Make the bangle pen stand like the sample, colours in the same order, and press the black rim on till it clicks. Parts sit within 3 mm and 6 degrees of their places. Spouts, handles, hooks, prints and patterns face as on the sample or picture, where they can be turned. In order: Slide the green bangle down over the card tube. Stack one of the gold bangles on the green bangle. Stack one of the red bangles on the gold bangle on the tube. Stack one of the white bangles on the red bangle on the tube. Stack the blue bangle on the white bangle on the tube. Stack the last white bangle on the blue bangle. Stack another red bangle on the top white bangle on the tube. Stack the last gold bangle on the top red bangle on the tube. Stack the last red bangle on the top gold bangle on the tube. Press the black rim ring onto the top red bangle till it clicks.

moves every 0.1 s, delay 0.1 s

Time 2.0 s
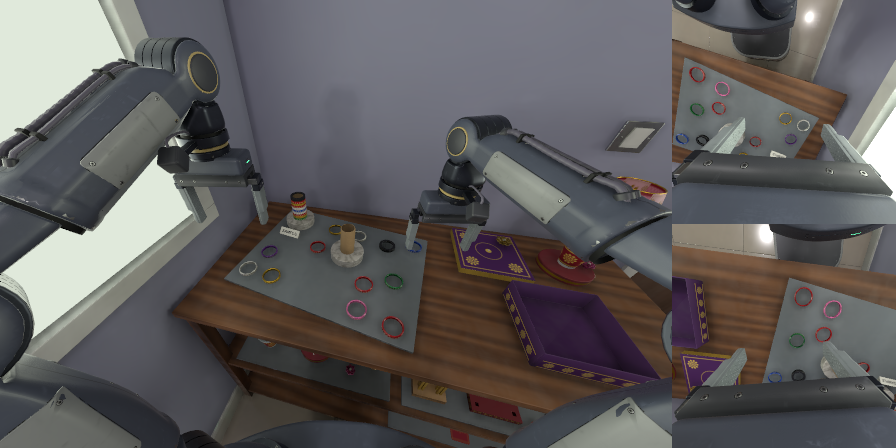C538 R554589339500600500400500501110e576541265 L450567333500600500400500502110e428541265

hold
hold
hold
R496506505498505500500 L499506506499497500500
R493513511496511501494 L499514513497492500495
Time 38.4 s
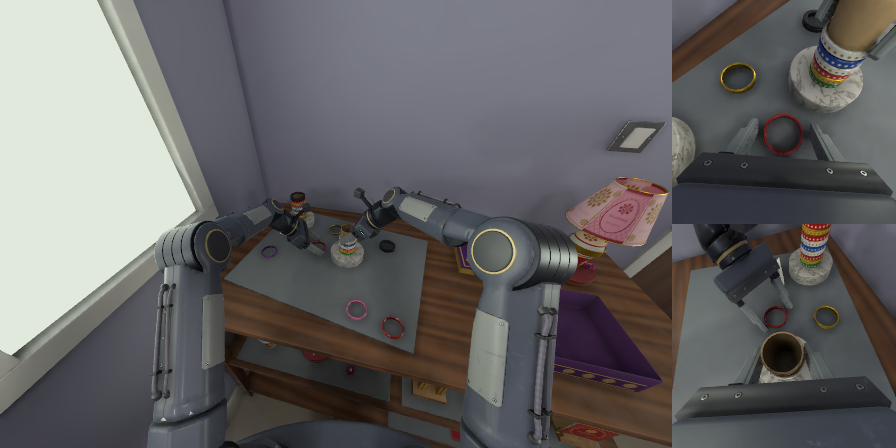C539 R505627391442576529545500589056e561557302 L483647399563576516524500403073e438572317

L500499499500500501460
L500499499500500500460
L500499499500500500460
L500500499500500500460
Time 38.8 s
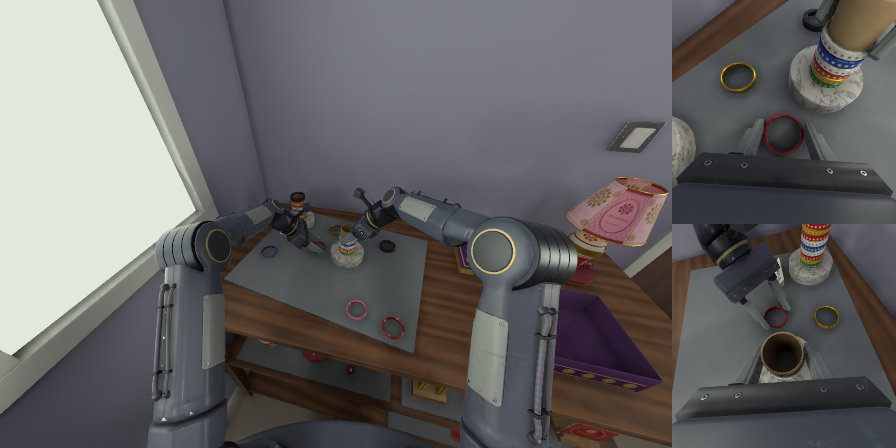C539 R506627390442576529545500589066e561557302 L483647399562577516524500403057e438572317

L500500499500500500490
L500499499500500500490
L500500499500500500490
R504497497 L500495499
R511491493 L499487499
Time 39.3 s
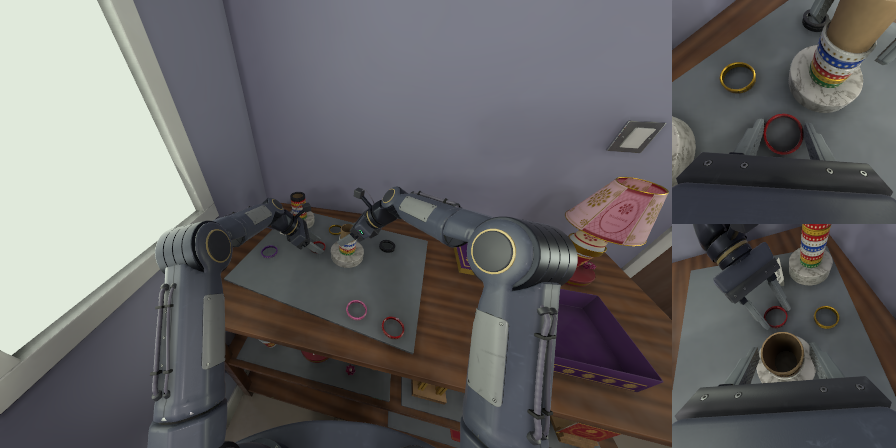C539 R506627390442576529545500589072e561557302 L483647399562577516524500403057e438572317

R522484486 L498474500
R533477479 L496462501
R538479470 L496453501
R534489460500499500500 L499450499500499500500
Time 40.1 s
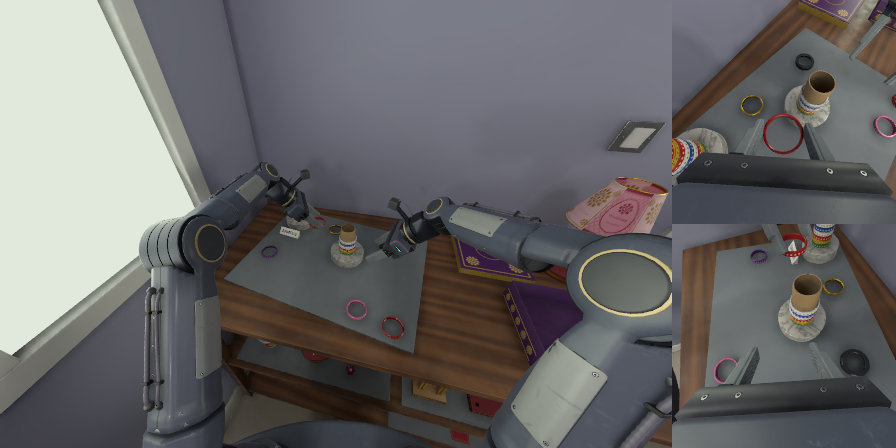C539 R527624363442576528542499591072e576545277 L487614398562577517527500404057e442562310

R508524448500496500500 L541481485
R508525448 L544492484500499500500
R508523448499497500500 L539501485
R509520448499497500500 L531506487501499499500
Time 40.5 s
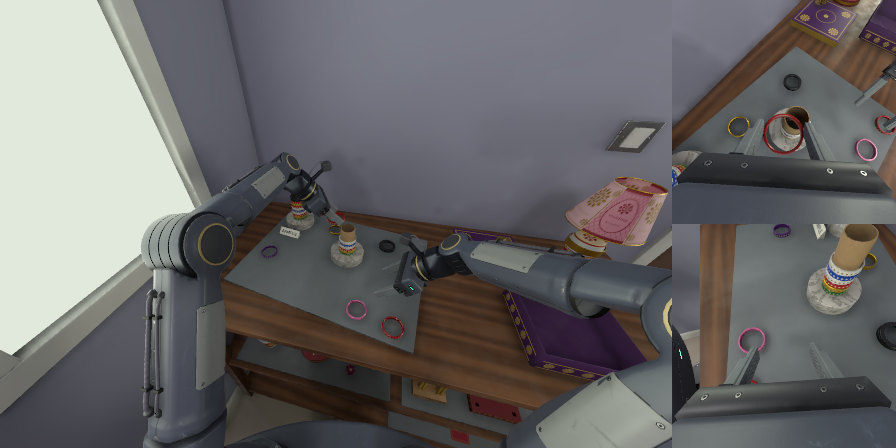C539 R531634341440576525538499592072e580543265 L504609392561577518528500404057e448557306

R509516454 L520508492
R510512462500499499500 L510508496
R508509473500499499500 L504506498
R505507485
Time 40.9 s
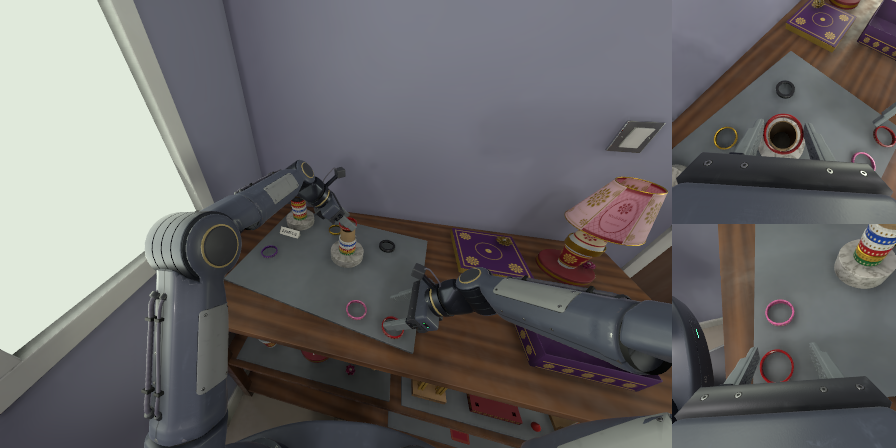C539 R535639326440576524536499593072e581542255 L510612391562576519529501404057e450557305

R502506494
hold
hold
hold
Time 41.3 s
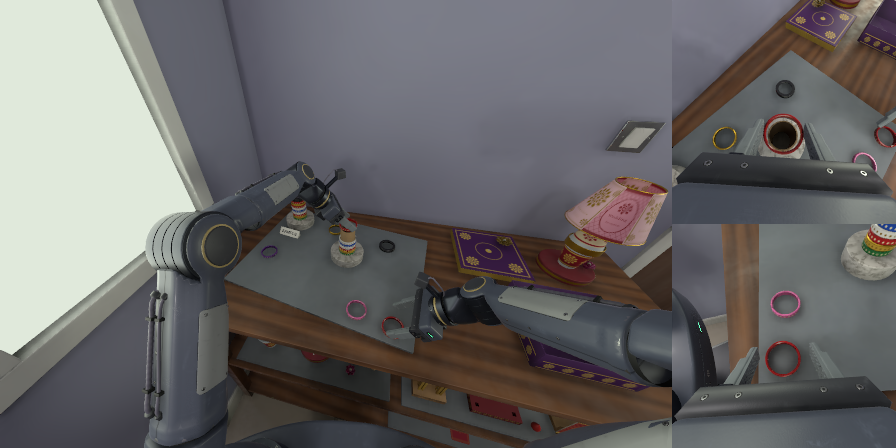C539 R535641325440577524536499593072e581542255 L510613391562576519529501404057e450557305

hold
R499499500
hold
R498499500
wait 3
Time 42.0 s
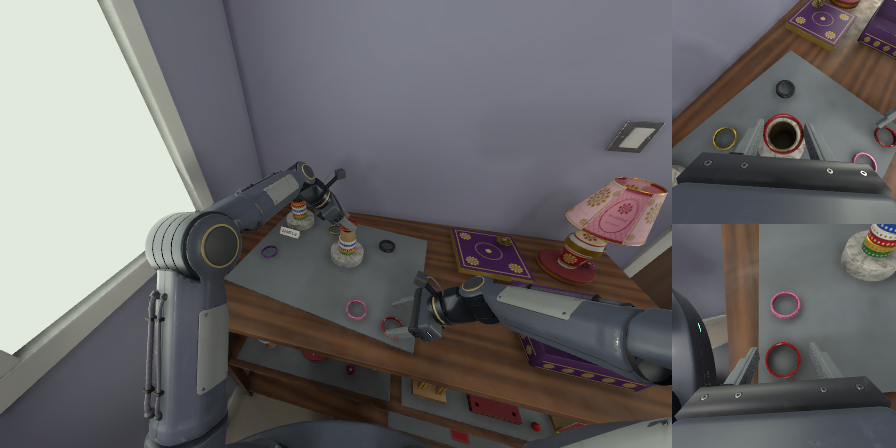C539 R535641325440577524536499593072e581542256 L510613391562576519529501404057e450557305

L499501499499500501500
L499504499
L500507499
L499510499
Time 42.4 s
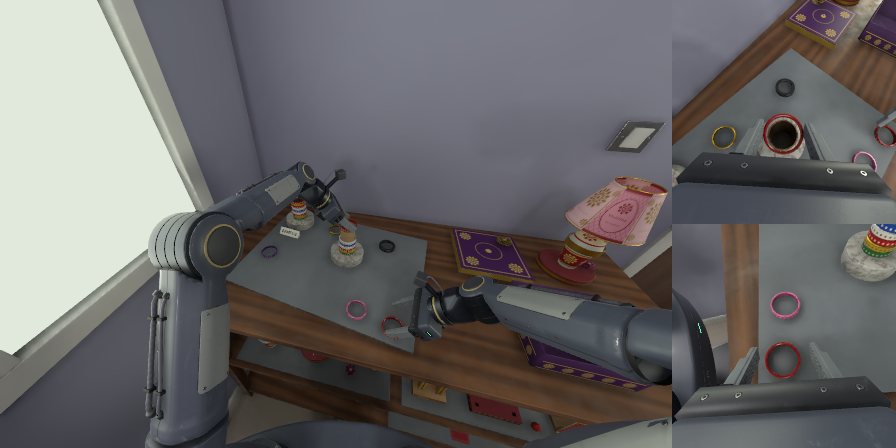C539 R535641325440577524536499593072e581542256 L510614391561577518529500404057e450557306

L499514499
L499518499
L500518499
L500516499
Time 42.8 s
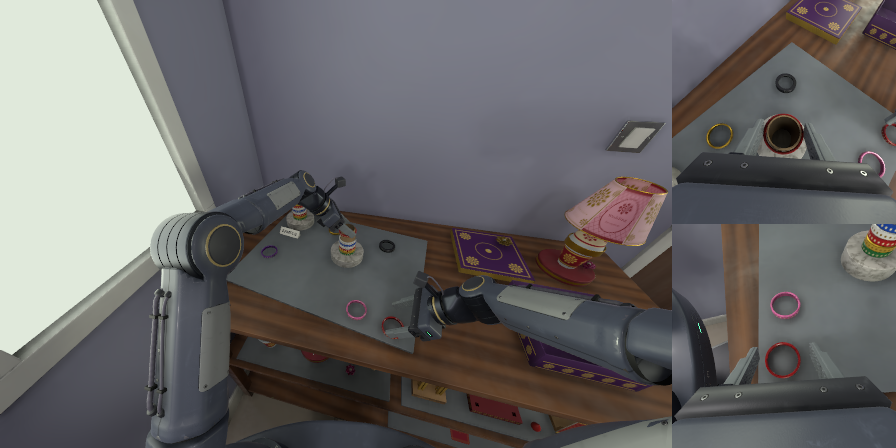C539 R535641325440577524536499593072e581542256 L509620391561577519529500404057e450558307

L500511499
L499506499500500500515
L499502499
hold
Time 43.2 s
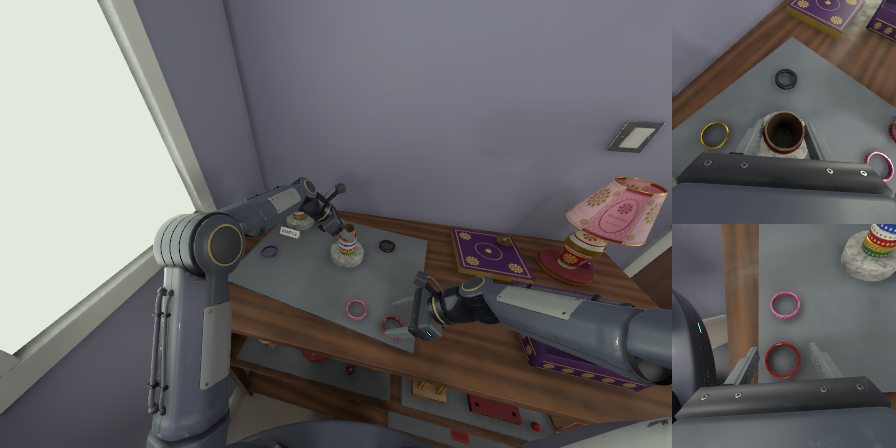C539 R535641325440577524536499593072e581542256 L510624391561577518529500404057e450559308

hold
hold
hold
L498498499
L492495497
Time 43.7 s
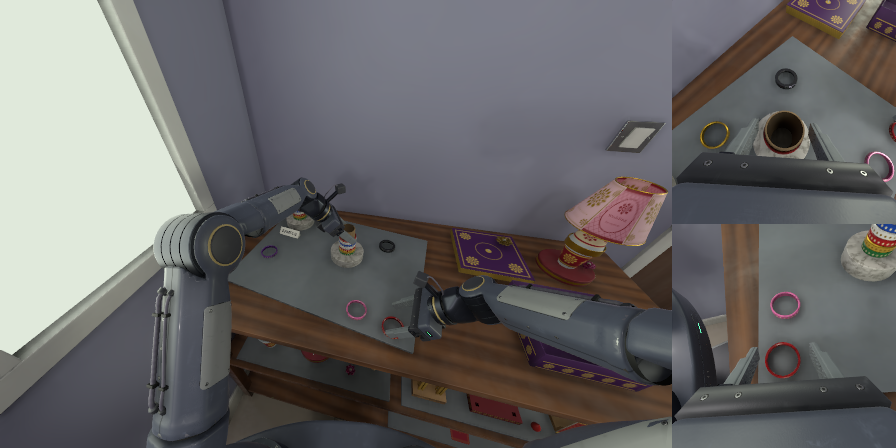C539 R535641325440577524536499593072e581542256 L509624391561577518529500404072e450559308

L485490495
L477485492
L473483492
L473489499500498500500
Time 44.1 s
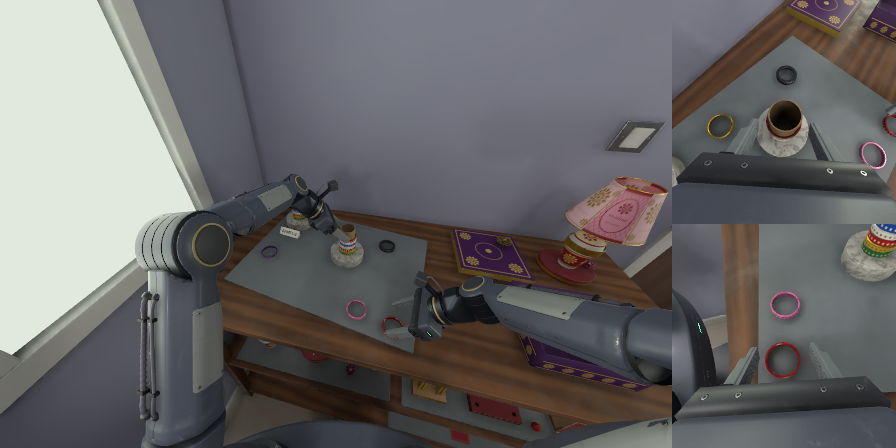C539 R535641325440577524536499593072e581542256 L502620388561577519529500404072e445556304

L475497509500496500500
L478508522500491500500
L479517533500487500500
L484523539500483500500
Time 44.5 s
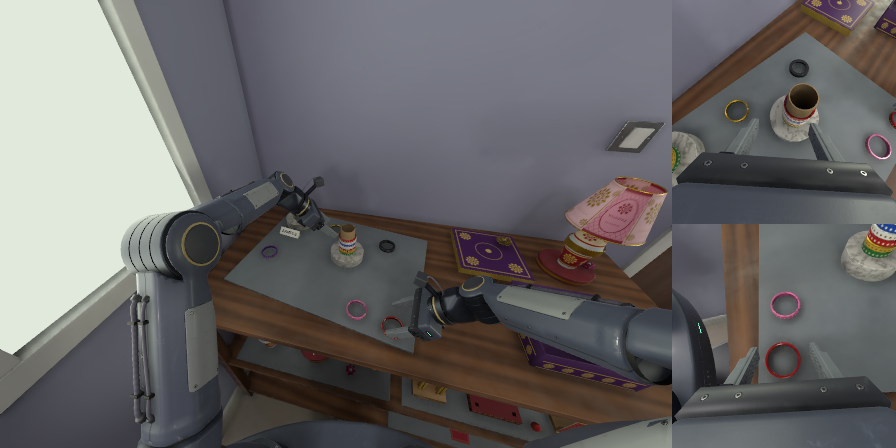C539 R535641325440577524536499593072e581542256 L492622396559577525540500408072e443558306

L490523539500482500500
L498523538500481500500
L503522538501481500500
L511522537501482500500
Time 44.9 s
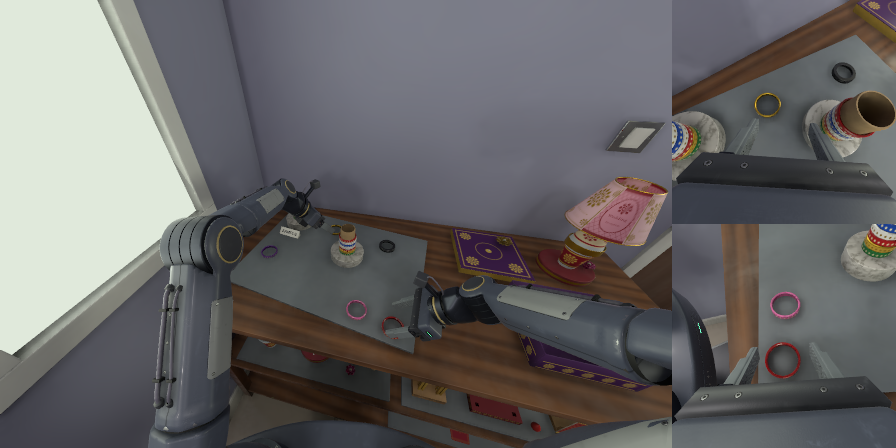C539 R535641325440577524536499593072e581542256 L490632412550577539562500421072e449566314

L518520535501484500500
L521517528500488500500
L520512520501492500500
L513508511501496500500
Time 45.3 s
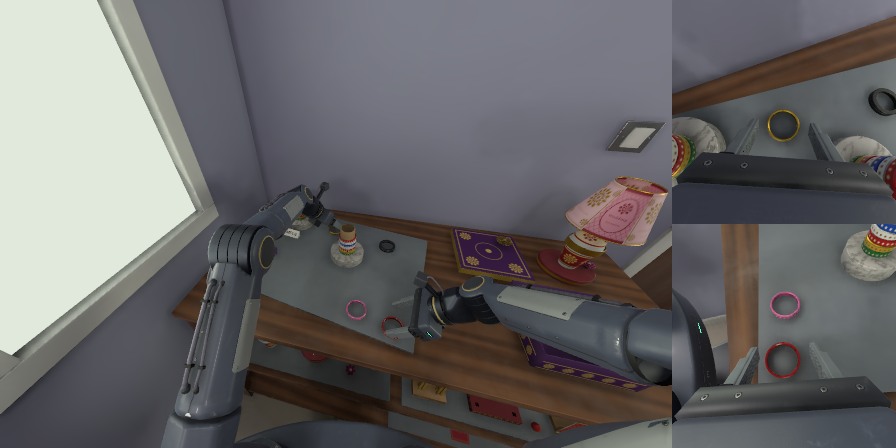C539 R535641325440577524536499593072e581542255 L496639423543577547574499432072e457574320

L506506504
L501504501
hold
hold
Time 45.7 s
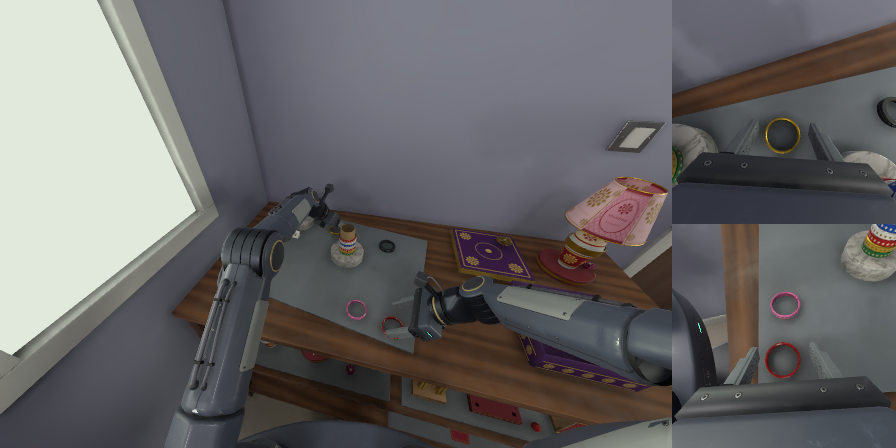C539 R535641325440577524536499593072e581542255 L498641426542577548575500434072e461578322

hold
L500507500
L500514501
L499516500
L499510500
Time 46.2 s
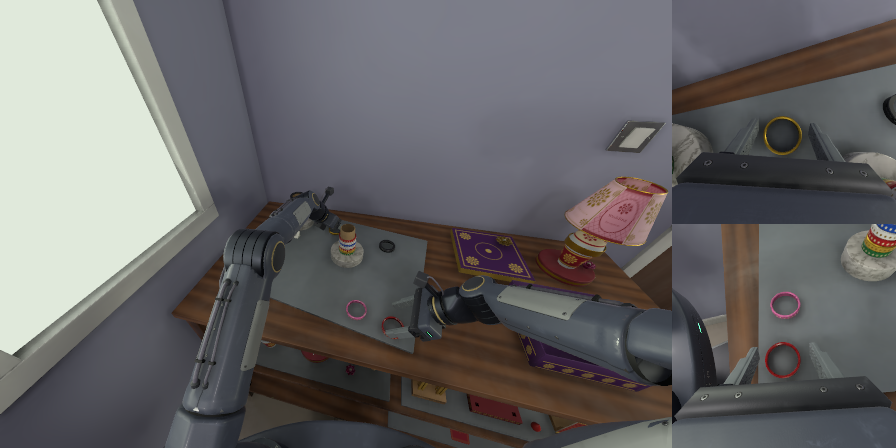C539 R535641325440577524536499593072e581542255 L499645426542577548575500434072e461579323

hold
hold
L499499499
L499499499500499499460
L499499499500499499460
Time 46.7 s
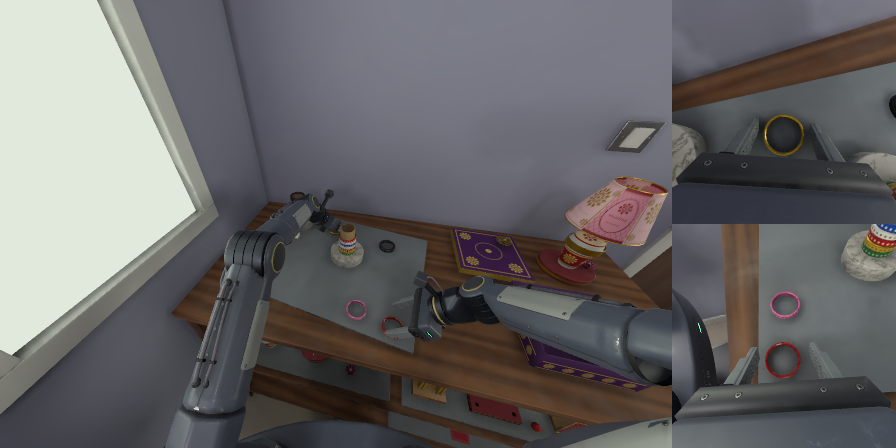C539 R535641325440577524536499593072e581542255 L498647426542577548575500434072e460580323

L500499499500500500460
L500499499
L500499499500500500460
L499499499500500500490
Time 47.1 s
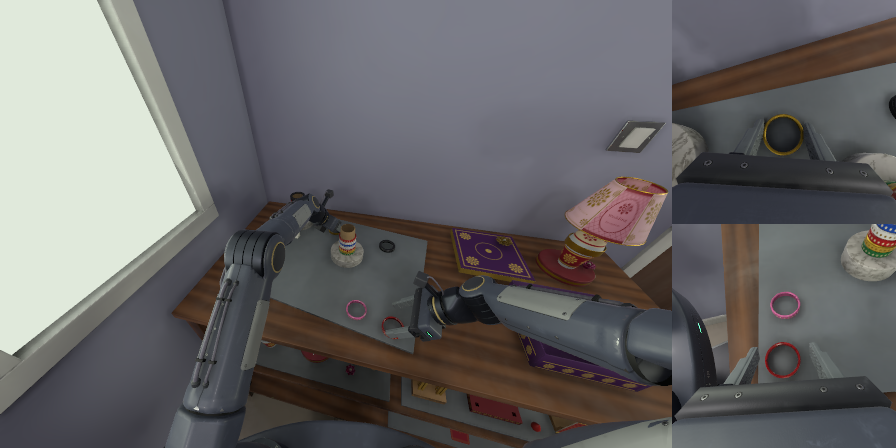C539 R535641325440577524536499593072e581542255 L498647426542577548576499434056e460580323

L499495499501500500490
L499486499501500500490
L500472497
L501458496500501500500
L502449492
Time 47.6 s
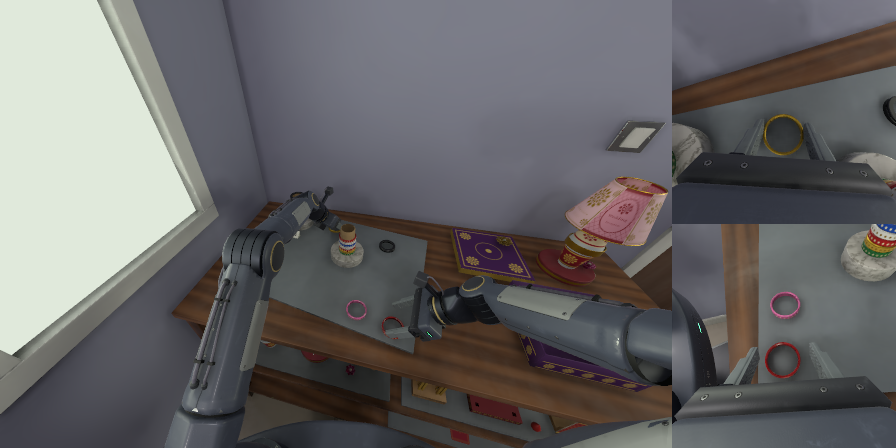C539 R535641325440577524536499593072e581542255 L498640426542576549576500434056e461577321

L503447487500502500500
L505449480500502500500
L507453474500502500500
L509457467500502500500
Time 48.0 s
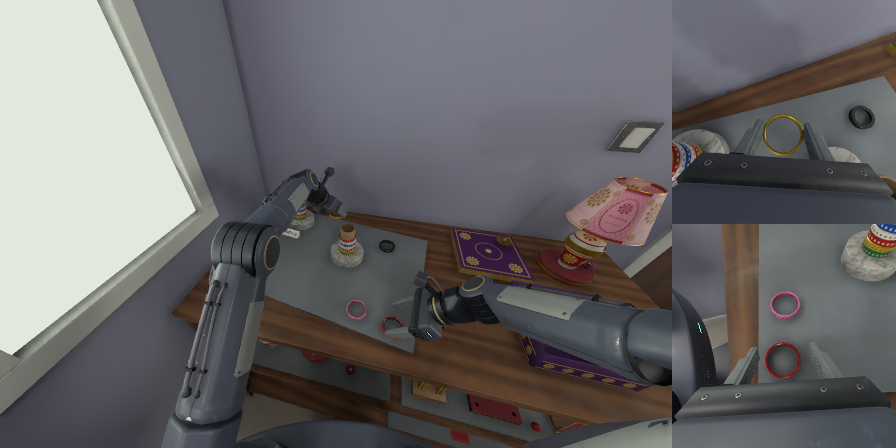C539 R535641325440577524536499593072e581542255 L500622421543576548574500433056e461569316

L510465461499502500500
L512477455499502500500
L513491452500502500500
L512503457500502500500
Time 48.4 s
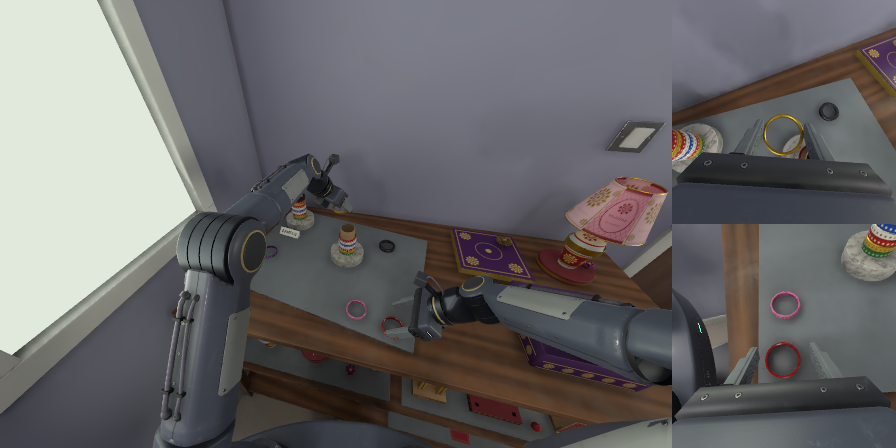C539 R535641325440577524536500593072e581542256 L505607404545576546572500431056e459552299

L509511466
L505514478
L503512487
L501507495
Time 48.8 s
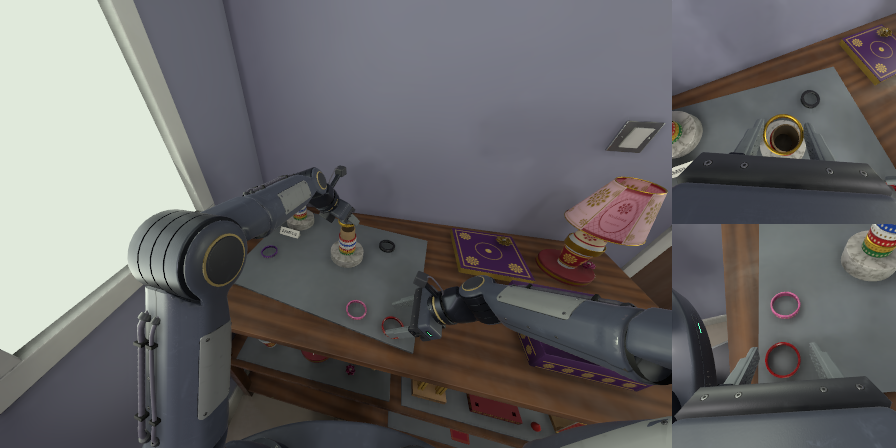C539 R535641325440577524536500593072e581542256 L509611393545576546571500430056e458548293

hold
hold
hold
R499503498 L500501499
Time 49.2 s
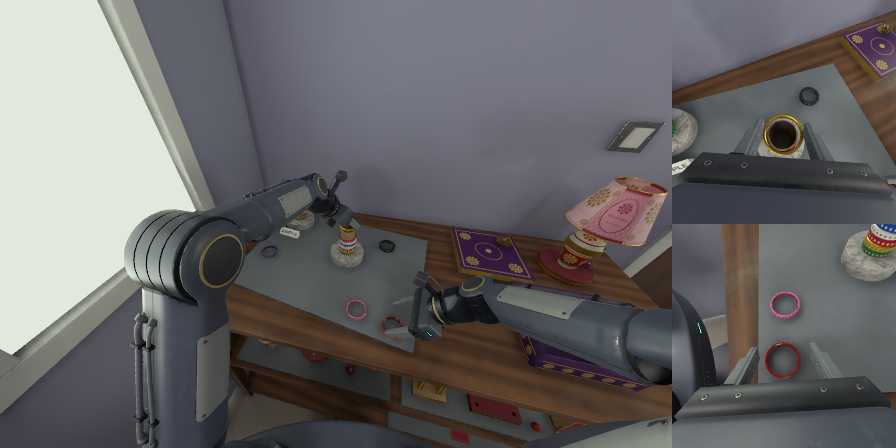C539 R535641325440577524536499593072e581542256 L509613392545577546571500430056e458548293

R499507498500500501500 L500504499
R498510498 L500508499
R498510497 L500512499
R498507497 L500516499
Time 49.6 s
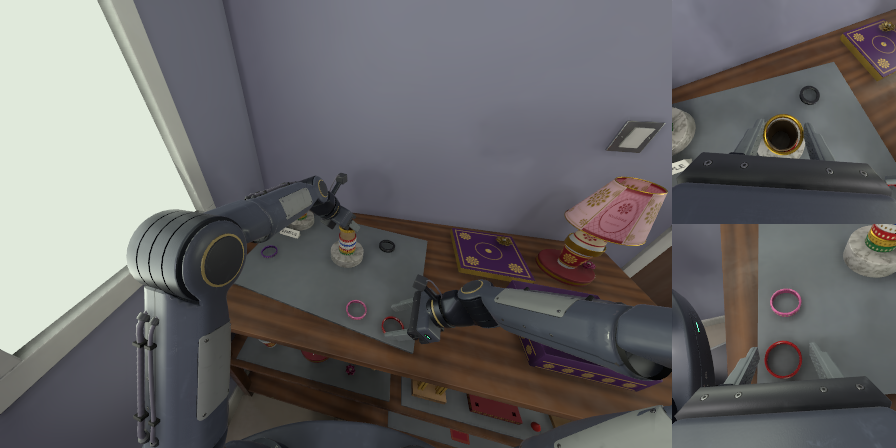C539 R534644325440576523536500593072e581542258 L509615392545577546571500430056e458548293

R499505498 L499518499
R500505499 L499515499
R500504500 L499507499
R500502500 L500502499
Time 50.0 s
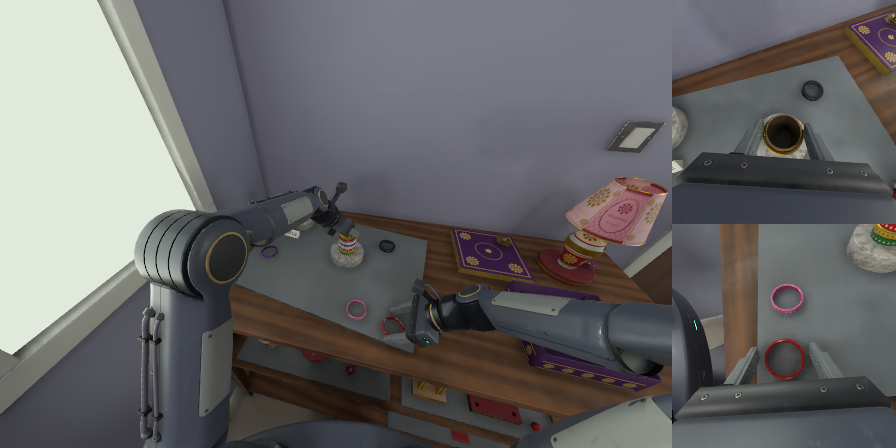C539 R534647324440576523536500593072e581542261 L509622392545576546571500430056e458550295

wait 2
R499500499500500500460 L499499499500500500516
R499500499500500500460
R499499499500500500460
R500499499
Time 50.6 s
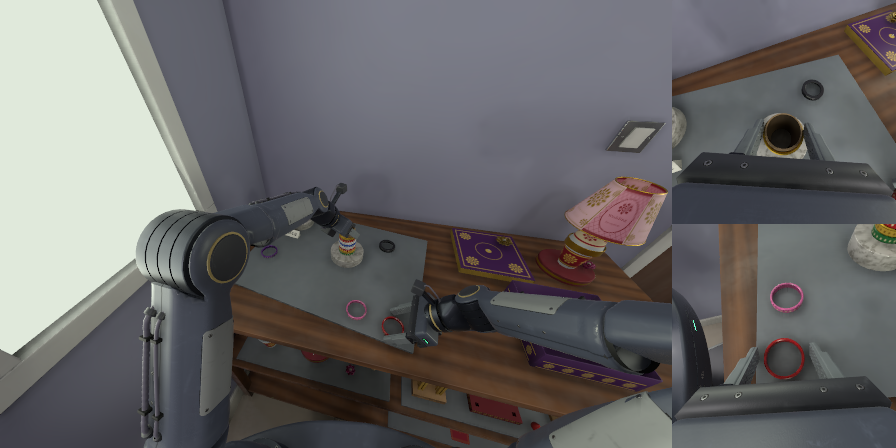C539 R534647324439576523536500593066e581543261 L509622392545577546571500430060e458550295

R500499499500500500460
R500499499500500500490
R499498499500500500490 L499499498
R499493500500500499490 L495495494
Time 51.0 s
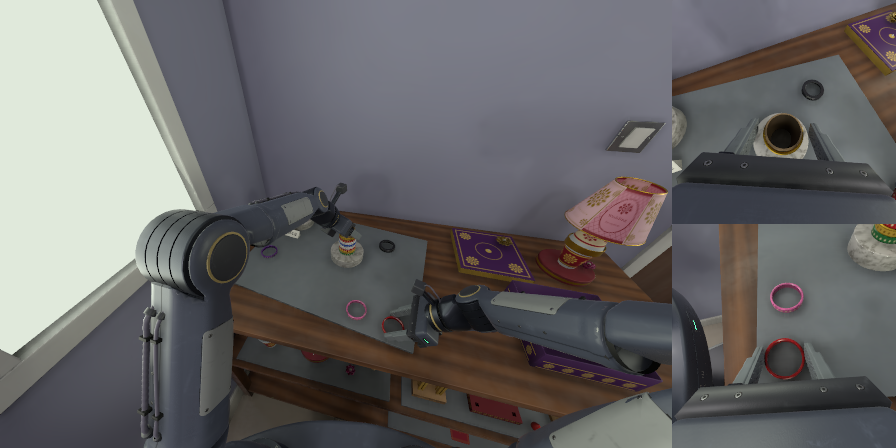C539 R534647324439576523536500593056e581543261 L509622392545577546571500430072e458550295

R498486503 L489490489
R495478511500500500500 L482484483
R490472520 L477482480
R486468530 L471486484500499500500
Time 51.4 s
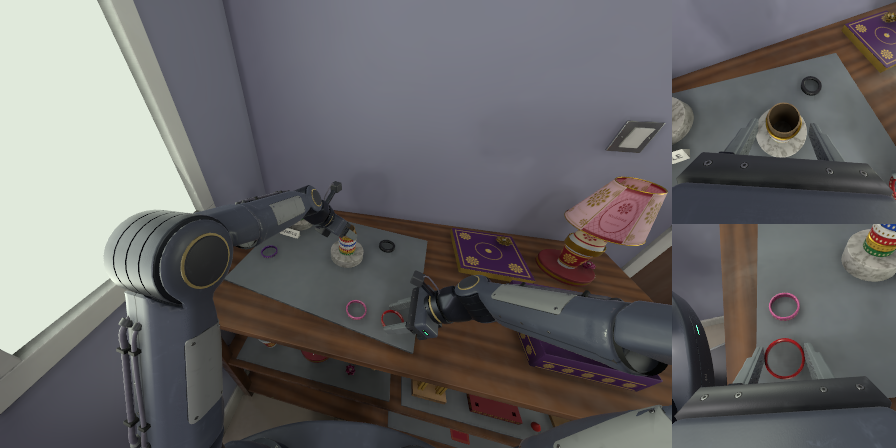C539 R533639329440576523536500593056e580542258 L503617386545576546571500430072e453546289

R484467537 L466495492500498500500
R482469541 L459506502500496500500
R481471543500501500500 L455513508500495500500
R481472544 L457515508500495500500
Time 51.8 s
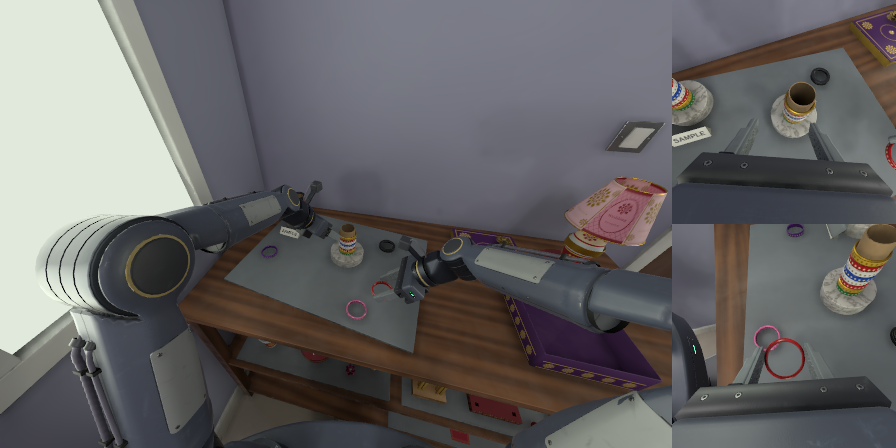C539 R525627345440577523536501593056e578542266 L487618385543576548574500433072e445544286

R481474543501501500500 L465512505500497500500
R481476544 L474508501500498500500
R481478545501501501500 L482505499
R481480546 L491502499500499501500
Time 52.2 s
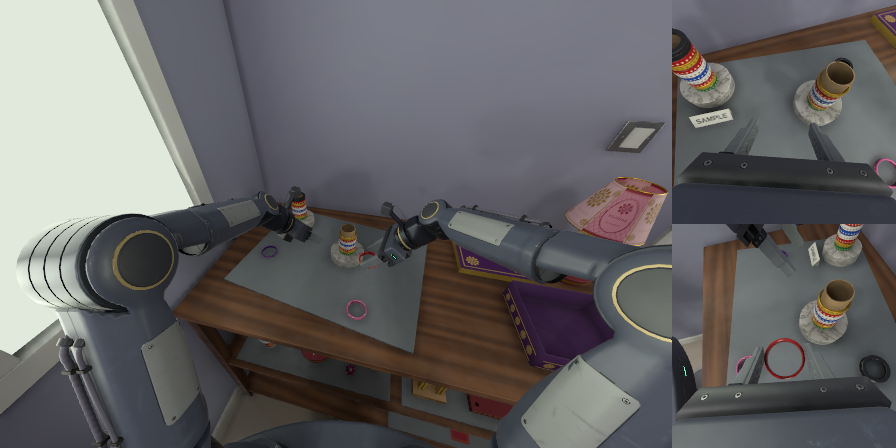C539 R518617363440577524537500593056e573545279 L476622386542576549577500436072e441545286

R480481546500501500500 L497501499
R480485546
R481488544501501500500
R484495538
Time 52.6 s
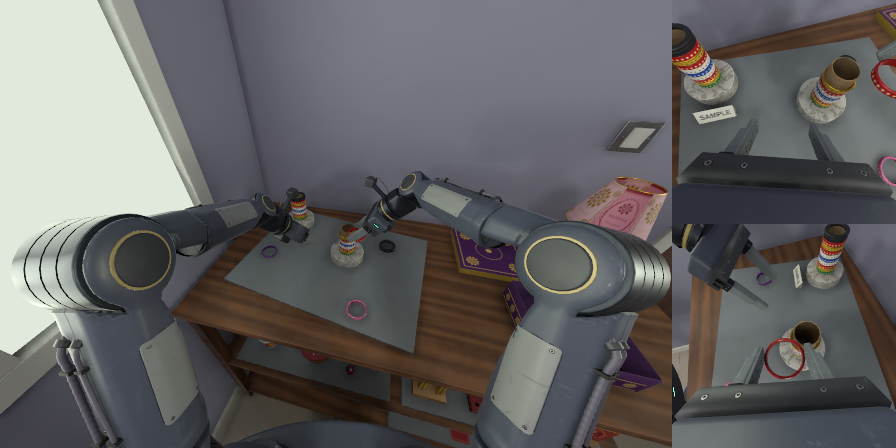C539 R509611382441577524538501592056e565551293 L475623386541577549577500436072e441545286

R488500530
R493505518
R497506508
hold
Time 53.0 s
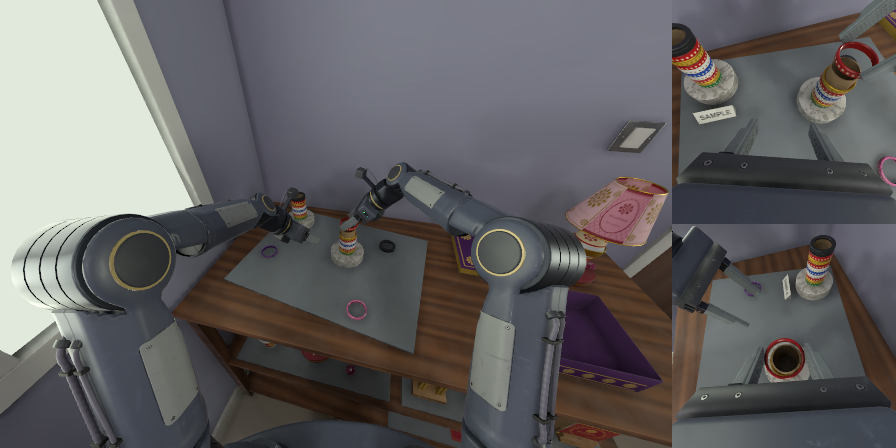C539 R505612390440577525538500592056e561556301 L475623386541577549577500436072e441545286

R500501499
hold
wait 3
R501499498
hold
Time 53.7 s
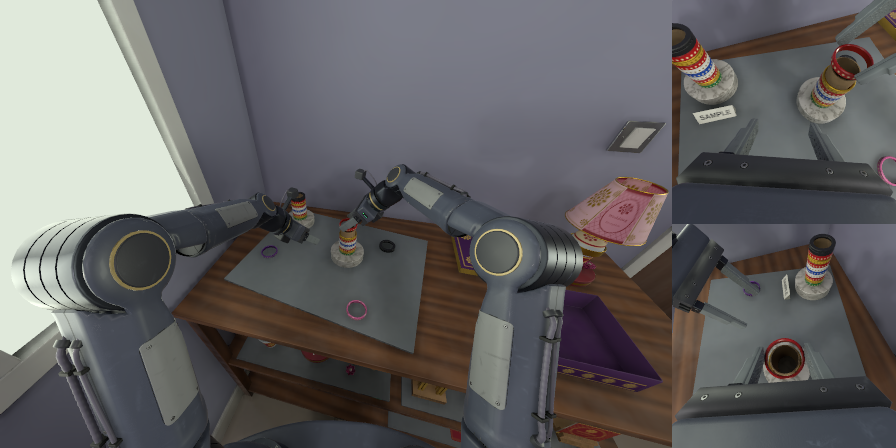C539 R505613390440576525538500592056e561555301 L475623386541577549577500436072e441545286

hold
hold
R500501499
R500504499
R500507499
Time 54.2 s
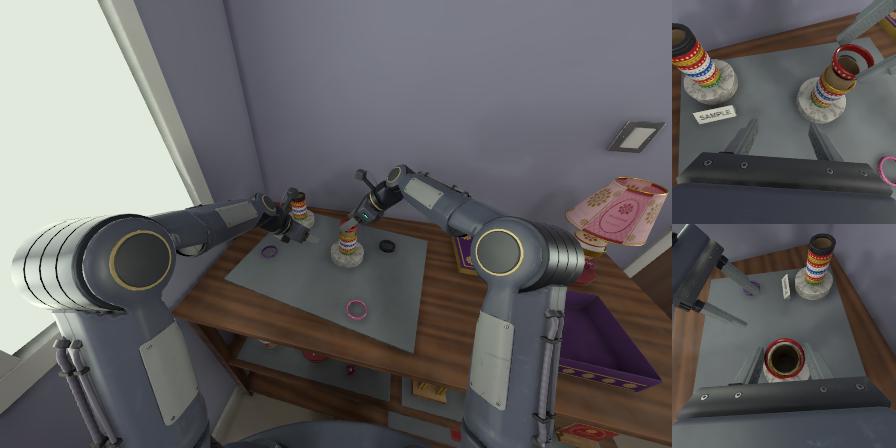C539 R506613390440576525539500592056e561555301 L475623386541577549577500436072e441545286

R500509499
R500511499
R500512499
R500509499
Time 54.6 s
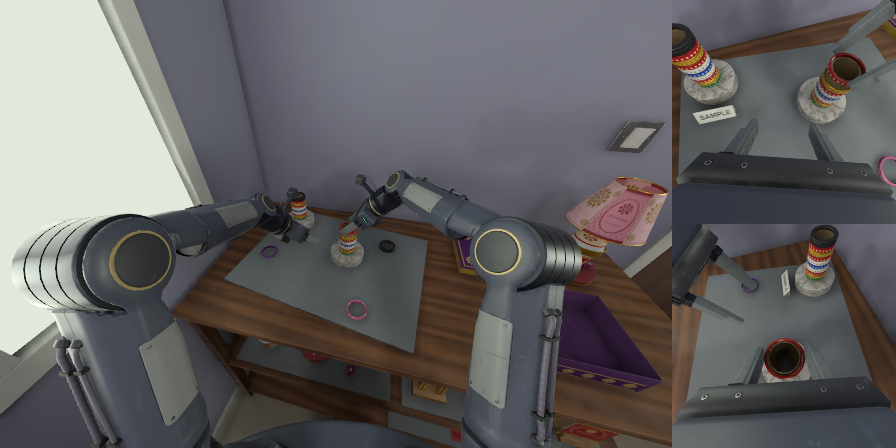C539 R506617390440576525539500592056e561556302 L475623386541577549577500436072e441545286

R500505499500500500516
hold
hold
hold
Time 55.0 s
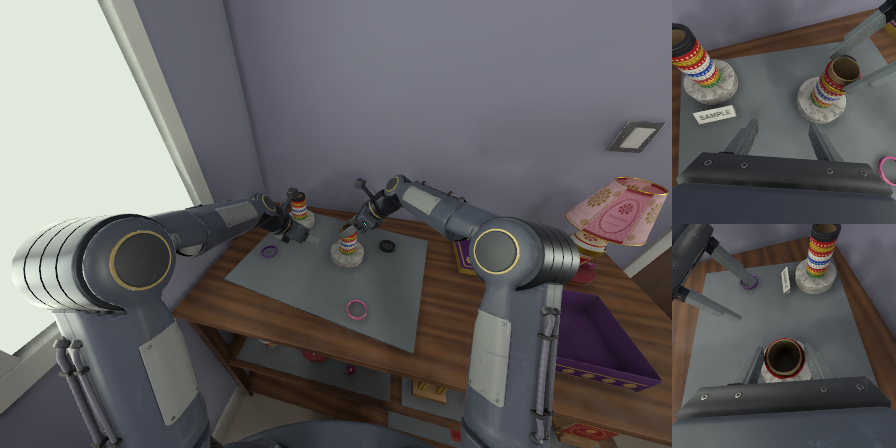C539 R506620390440576525538500592072e562557302 L475623386541577549577500436072e441545286

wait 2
R501498499
R505493497
R512487494
R520479491
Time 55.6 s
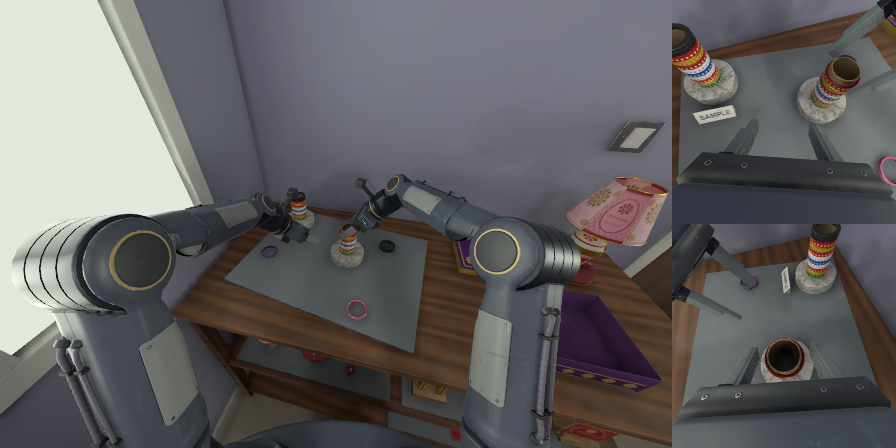C539 R507618390440576525538500592072e563556301 L475623386541577549577500436072e441545286

R525477490500501500500
R530487495500502500500
R533503502500502500500
R536520511500504500500
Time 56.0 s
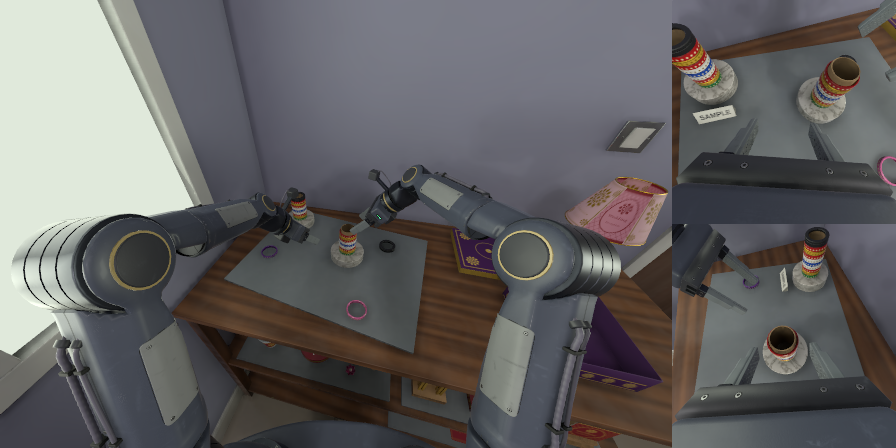C539 R518612388441576526540500592072e568554297 L475623386541577549577500436072e441545286

R535530516500505500500
R532536517500506500500
R530537517500506500500
R529537517500505500500
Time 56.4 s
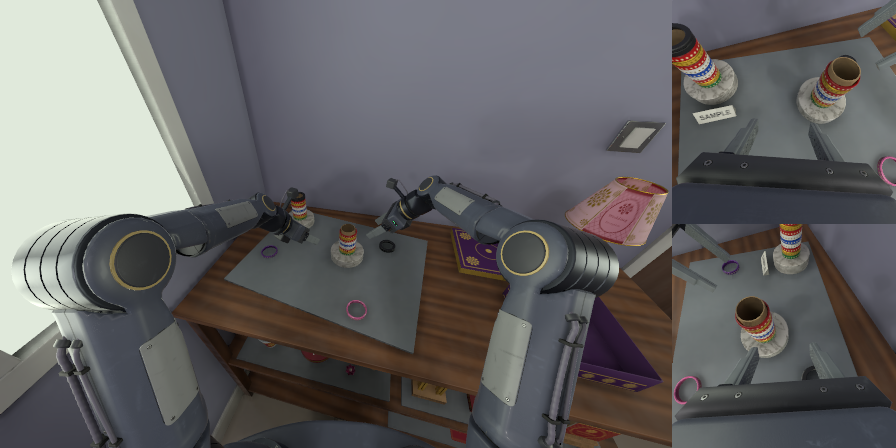C539 R531624394443576530546500589072e572559302 L475623386541577549577500436072e441545286

R527535515500504499500
R522527511500503499500
R516520507500502500500
R510514504
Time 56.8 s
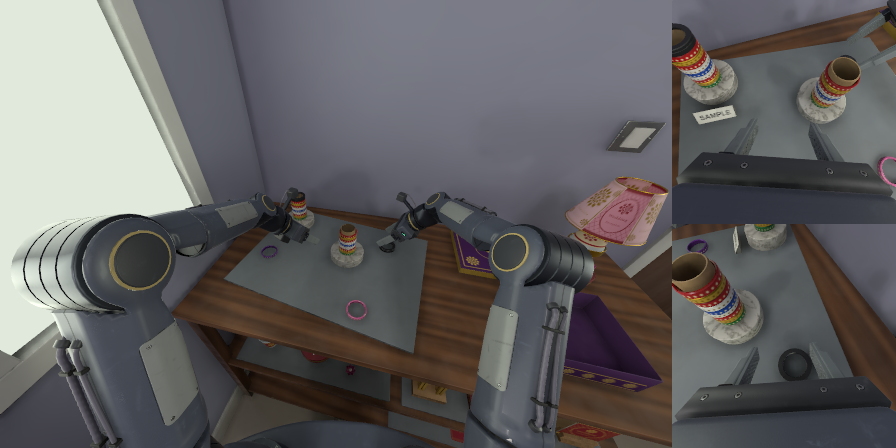C539 R541637400445577532551501586072e575566308 L475623386541577549577500436072e441545286

R504510501
R501504499
hold
R500499499
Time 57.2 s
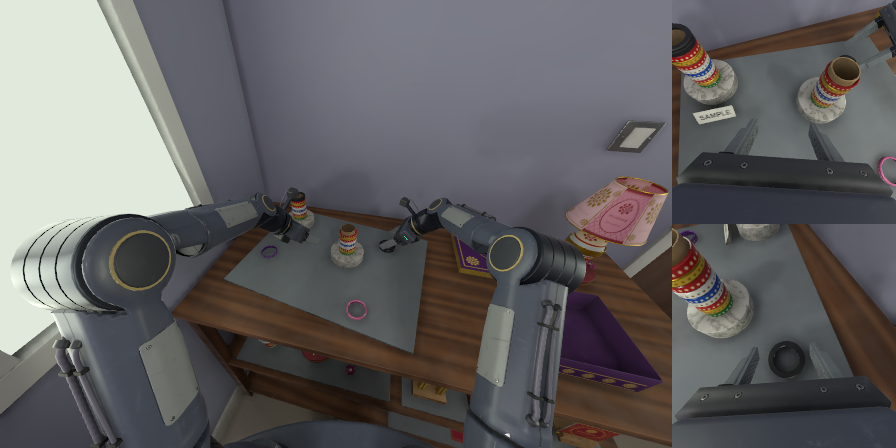C539 R543641401445577532551501586072e576567309 L475623386541577549577500436072e441545286

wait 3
R500507500501500499500
R500514501
R500516501
R500511501
